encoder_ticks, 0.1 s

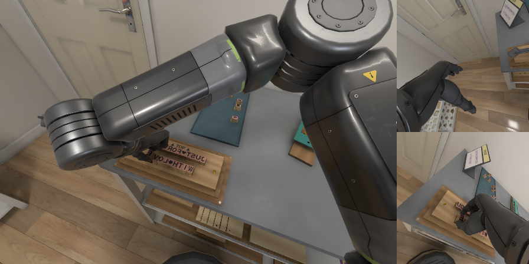R joints 130 -1 -104 105 85 -96 133, 446 49 53, 0 -1 -100, 86 -51 0, 7, tips 15 31 124, 16 61 125, 7 45 62, -10 43 56, -22 42 51. L joints 25 114 33 118 111 -84 38, 385 334 276, 0 0 -100, -100 0 0, 96, tips 15 12 123, 21 -106 124, 4 -106 125, -13 -107 122, -28 -104 102. Torso joints 136. Base. Head -12 35. Camera 199 -15 404, 64 -17 -75, -20 -98 5
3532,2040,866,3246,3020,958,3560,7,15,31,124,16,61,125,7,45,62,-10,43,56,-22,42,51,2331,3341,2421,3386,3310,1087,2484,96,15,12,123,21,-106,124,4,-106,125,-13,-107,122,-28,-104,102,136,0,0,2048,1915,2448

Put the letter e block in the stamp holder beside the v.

3527,2041,862,3251,3017,959,3569,0,16,43,120,17,48,120,7,45,62,-10,43,56,-21,41,51,2331,3341,2421,3386,3310,1087,2484,96,15,12,123,21,-106,124,4,-106,125,-13,-107,122,-28,-104,102,136,0,0,2048,1916,2446
